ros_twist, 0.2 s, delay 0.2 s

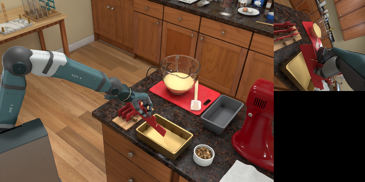R -55 -559 1081, -38 -18 -91, 27 -96 8, 0, tips 16 40 124, 22 53 125, 4 53 125. Base. Camera -825 -16 1915, 67 -43 -60, -53 -85 1

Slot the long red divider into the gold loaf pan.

twist: {linear: {x: 0.000, y: 0.000, z: 0.000}, angular: {x: 0.00, y: 0.00, z: 0.00}}
gripper: {position: 0.000}
thumb: {thumb_x: 0.000, thumb_y: 0.000, thumb_z: 0.000}
index: {index_x: 0.000, index_y: 0.000, index_z: 0.000}
middle: {middle_x: 0.000, middle_y: 0.000, middle_z: 0.000}
cmd_vel: {linear: {x: -0.074, y: -0.001}, angular: {z: 0.08}}
